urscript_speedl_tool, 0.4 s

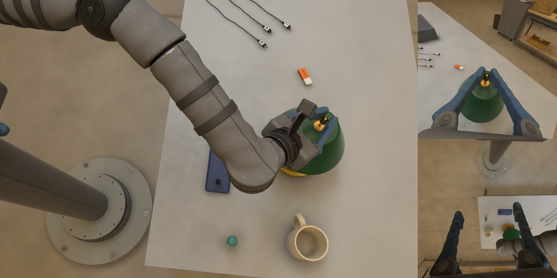R -267 353 71, 0 100 0, -6 0 100, 124. L 242 616 267, 71 46 54, 60 0 -80, 12. Camera 874, -1 94 34, 100 1 0

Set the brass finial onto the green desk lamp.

speedl(in_tool([0.000, 0.000, 0.000, 0.00, 0.00, 0.00]), a=5) # right
rq_move(0) # right
speedl(in_tool([-0.006, -0.001, 0.001, 0.00, 0.00, 0.00]), a=5) # left
rq_move(250) # left
